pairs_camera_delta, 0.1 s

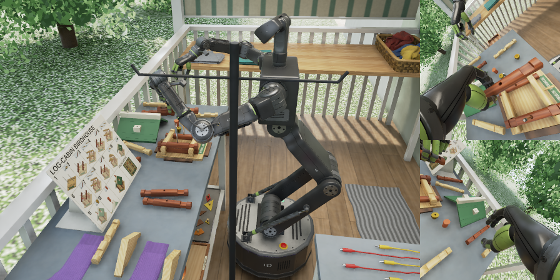R -163 -349 1916, -19 89 42, -89 2 -45, 36, tips 15 21 125, 24 72 125, 7 73 125, -10 41 66, -21 39 60. L -188 -147 1637, 3 85 53, -9 53 -85, 18, tips 15 -31 124, 23 -64 125, 7 -64 125, -10 -43 56, -22 -41 51. Base. Camera 942, -3 -85 -53

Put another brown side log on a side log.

R: position x=+0 y=+0 z=+1 grip=+1 index index_x=+0 index_y=+0 index_z=+0 middle middle_x=+0 middle_y=+0 middle_z=+0 ring ring_x=+0 ring_y=+0 ring_z=-1 little little_x=+0 little_y=+0 little_z=+0 | L: position x=+13 y=-20 z=+31 rotation rx=+0.0 ry=+3.9 rz=+2.3 grip=-15 thumb thumb_x=+3 thumb_y=-27 thumb_z=-11 index index_x=-2 index_y=+14 index_z=-5 middle middle_x=-1 middle_y=+13 middle_z=-6 ring ring_x=+0 ring_y=+0 ring_z=+0 little little_x=+0 little_y=+0 little_z=+0 | base forward=+0 left=+0 turn_left=+0.0
